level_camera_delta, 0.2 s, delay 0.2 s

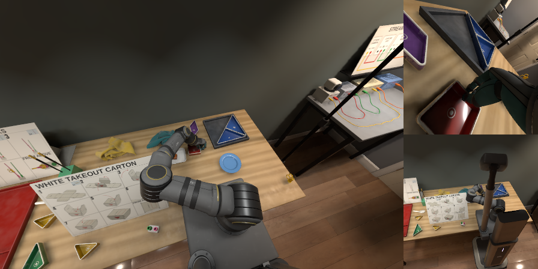R -11 726 454, -7 100 -2, 96 7 27, 0, tips 13 34 104, 17 45 105, 1 44 105. Base. Camera 748, 0 79 61, 100 0 0

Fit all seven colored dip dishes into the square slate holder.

R500458500500500500501t504531482i499480489m503490494 B500500500
